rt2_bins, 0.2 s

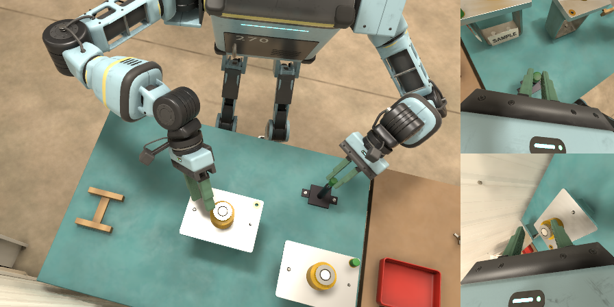R 608 -128 251, 65 30 -70, -48 -56 -68, 54. L 493 191 147, 47 -53 -71, -75 -67 0, 16. Base. Camera 831 -74 1036, -39 -1 -92, -10 99 4

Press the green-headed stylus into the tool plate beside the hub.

0 128 128 128 128 128 128 130 128 128 150 128 128 128 255 128 128 128
